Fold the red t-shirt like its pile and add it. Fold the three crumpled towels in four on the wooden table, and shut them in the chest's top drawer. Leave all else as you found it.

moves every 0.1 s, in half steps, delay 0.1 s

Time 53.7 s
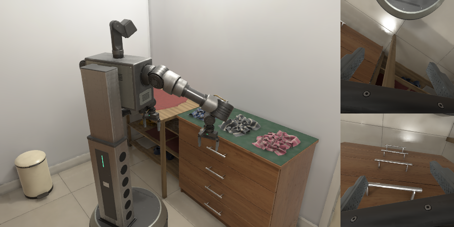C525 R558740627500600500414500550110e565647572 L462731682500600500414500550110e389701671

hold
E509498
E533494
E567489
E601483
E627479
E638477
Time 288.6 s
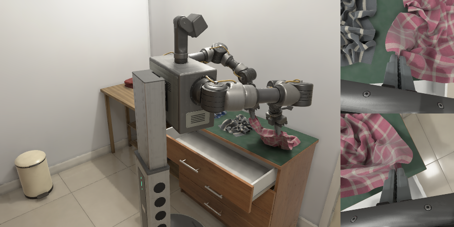C525 R648685578529595512540500408003e633603512 L627685629529595513540500408002e571590658

R497412501e492396503 L490408513
R496410498e489408500 L489406510
R495412496e487420494 L489410506
R497414497e483418495 L491412505
R497414497e478416495 L491412505
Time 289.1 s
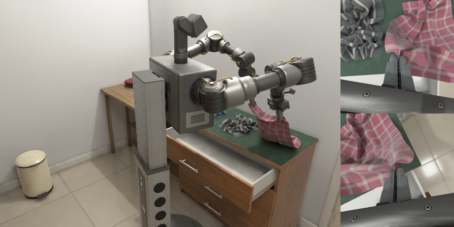C525 R647663577529595512540500408003e631579512 L624661631529595513540500408002e565573661

R496412498e474414495 L492412503
R494412498e474424491 L493412501
R493412495e474434489 L491414500
R494412493e469430486 L492412499e470432485
R496414494e465430489 L494414498e470430478
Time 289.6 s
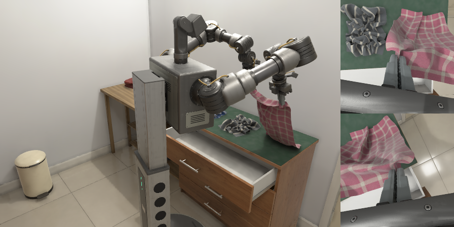C525 R646640576529595512540500408003e625559510 L622639632529595513540500408002e558558661

R496432494 L494430498e475448483
R497452497 L494452498
R498476499 L498478499
hold
R502502501
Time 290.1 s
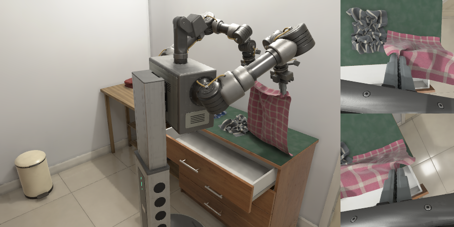C525 R645627575529595512540500408003e619548508 L621626632528595513540500409002e553547658

hold
hold
hold
hold
hold
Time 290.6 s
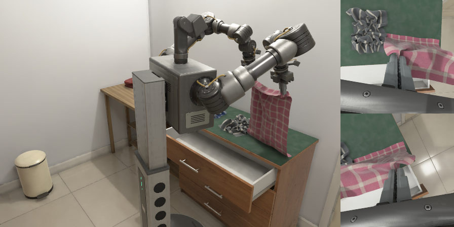C525 R645627575529595512540500408003e619548508 L621626631528595513540500408002e553547658

hold
hold
hold
hold
L500498500
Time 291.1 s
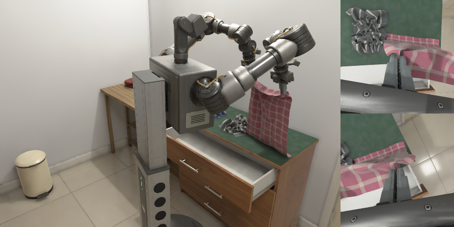C525 R645627575529595512540500408003e619548508 L621626631528595513540500408002e553547658

hold
hold
hold
hold
hold
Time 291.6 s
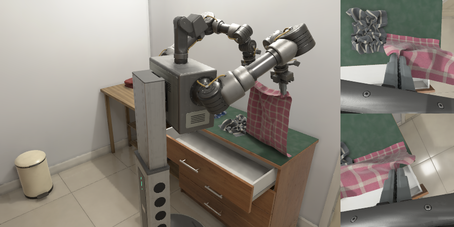C525 R645627576529595512540500408003e619548508 L621626632528595513540500408002e553547658

hold
hold
hold
hold
hold
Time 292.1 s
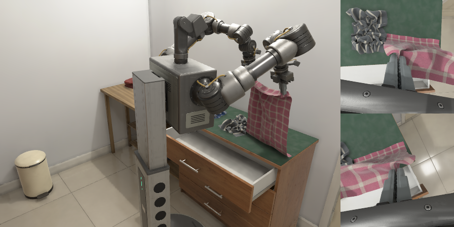C525 R645627576529595512540500408003e619548508 L621626632528595513540500408002e553547658

hold
hold
hold
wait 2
R498476499500498500500 L498478499
R496450498e474460495 L496454500
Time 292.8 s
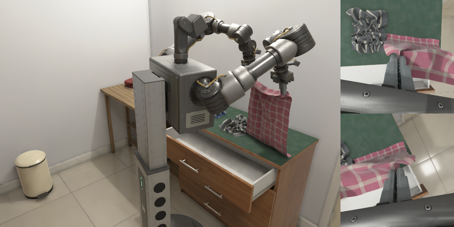C525 R645627575529595512540500408003e619548508 L621626632528595513540500408002e553547658

R495422496e459440493 L492428499e468446478
R491410492e457442492 L486414496e463438471
R489402491e456446490 L483406495e462442473
R487402490e445440491 L483406495e459444469
R484406491499498502500e442442492 L481406494e453442462
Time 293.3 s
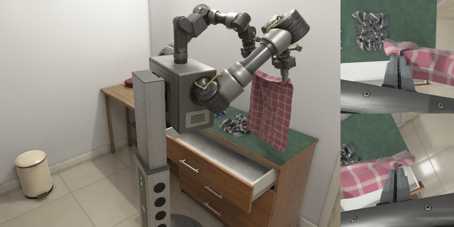C525 R644606574529595513540500409003e610535506 L619606631529595513540500408002e546535653

R481410489e448452495 L479410493e457448464
R480426491e460464496 L480426491e468462473
R483450493 L485450494e480476480
R493476495 L493474497
hold
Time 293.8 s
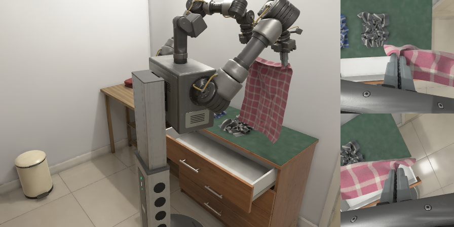C525 R639587572528595513541500409003e599524504 L614587629529595513540500408002e537524645

R504502502
hold
hold
hold
hold
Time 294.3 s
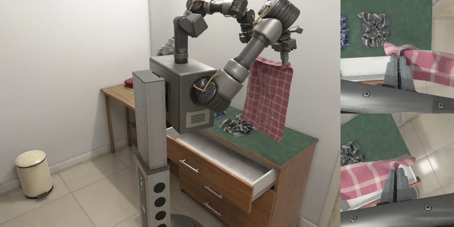C525 R639587572528595512541500409003e598524504 L614587629528595513540500409002e536523645

B500500503
B500500508
B500500514
B500500520
R498498504 L497500503 B500500526
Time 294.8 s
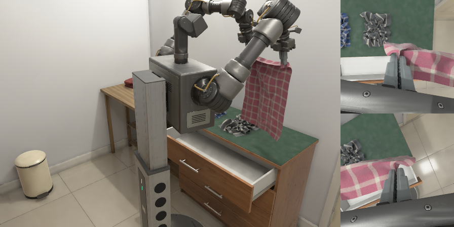C525 R639587575528595513544500410003e599524506 L612587632528595514543500410002e534523645

B500500533
B500500538
R499500502 B500500543
L499500502 B500500548
B500500553
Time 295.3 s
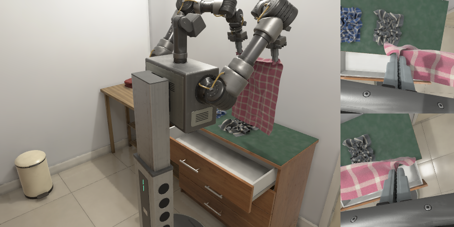C525 R634587594526595517555500416003e603524519 L599587646526595517554500416002e522523649

B500500557
L497498500 B499500562
R497498500 B499500567
R497498500 L497498500 B500500571
B500500574
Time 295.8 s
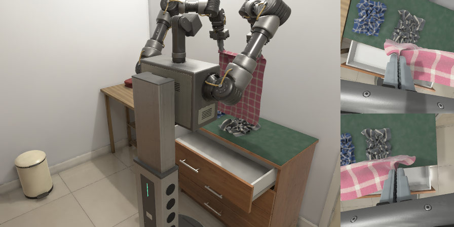C525 R619587623521595522572500431003e606524542 L574587666521595522571500430002e499523652

R499500501 B500500576
B499500580
B500500582
B499500585
B500500586
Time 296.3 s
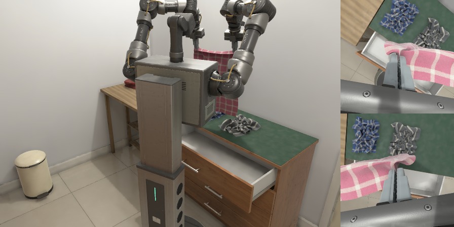C525 R592587654514595527589500454003e602524572 L537587683514595527588500453002e469523647

L497500499 B499500588
R497500499 L497500499500498500500 B500500589
B500500590
L499498498 B500500591
B499500589
